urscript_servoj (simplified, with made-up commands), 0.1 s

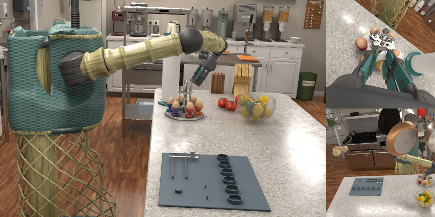R joints 108 7 73 76 -43 -99 -130, 685 138 197, -53 -9 -84, -23 97 4, 21. Torso joints 686. Base. Camera 260 -2024 665, 11 95 -28, 99 -10 4
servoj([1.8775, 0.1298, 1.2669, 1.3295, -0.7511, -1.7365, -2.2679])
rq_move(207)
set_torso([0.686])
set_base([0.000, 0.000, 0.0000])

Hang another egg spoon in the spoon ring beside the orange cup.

servoj([1.8472, 0.1293, 1.2494, 1.3432, -0.7758, -1.6994, -2.2715])
rq_move(227)
set_base([0.000, 0.000, 0.0003])
